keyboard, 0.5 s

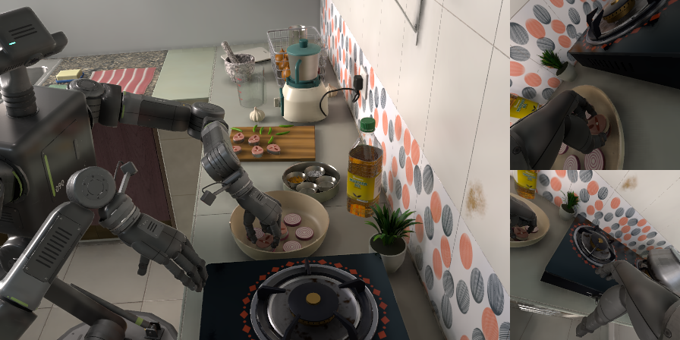R -198 647 668, 0 100 0, 98 0 -20, 96, tips 15 -12 123, 21 106 124, 4 106 125, -13 107 122, -28 104 102. L -30 794 912, 0 100 1, -91 0 42, 20, tips 16 -22 124, 15 -70 125, 7 -43 70, -10 -41 62, -21 -40 56. Base. Camera 1631, -4 54 84, 100 7 0

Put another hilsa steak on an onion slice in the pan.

L> f5 x15 thumb -1 -1 -1
